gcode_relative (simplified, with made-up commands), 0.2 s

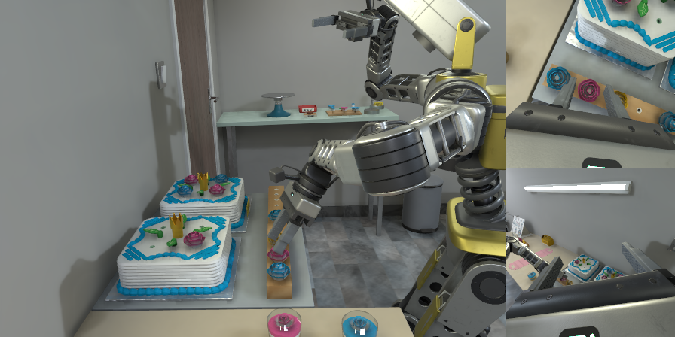R 353 -71 1360, 57 82 -9, 80 -53 27, 110. L 382 318 929, 46 27 -85, 51 -86 0, 52. Base. Camera 114 1044 1344, 38 -87 -31, -92 -38 -5

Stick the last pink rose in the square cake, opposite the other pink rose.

T2 G91 G1 X0.5 Y-0.8 Z-11.8 A0.0 B0.0 C-0.5 S51.8
